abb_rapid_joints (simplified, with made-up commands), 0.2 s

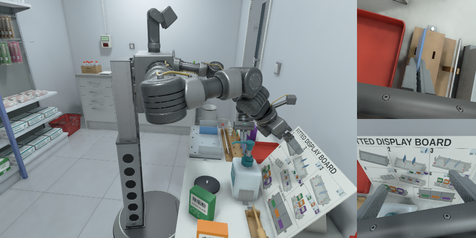R joints 65 97 -57 122 -55 -12 -67, 473 -550 290, 70 0 -72, 0 -100 0, 110. L joints 86 -10 -121 60 -34 24 -111, 540 -139 53, -12 -47 -88, -97 24 0, 3. Torso joints 791. Base. Camera 32 -1086 607, 13 92 -38, 99 -13 1
T_ROB_R: MoveAbsJ [65.1,97.0,-57.1,121.8,-55.2,-11.9,-66.8], v10, fine, tool0;
T_ROB_R: g_MoveTo 110.0;
T_ROB_L: MoveAbsJ [86.0,-9.7,-121.4,60.4,-33.7,23.9,-111.1], v10, fine, tool0;
T_ROB_L: g_MoveTo 3.2;
Set_torso [790.5];
Set_base [0.0,0.0,0.0];

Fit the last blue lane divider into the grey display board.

T_ROB_L: MoveAbsJ [88.2,-7.8,-118.4,67.0,-36.5,18.4,-104.6], v150, fine, tool0;
T_ROB_L: g_MoveTo 0.2;
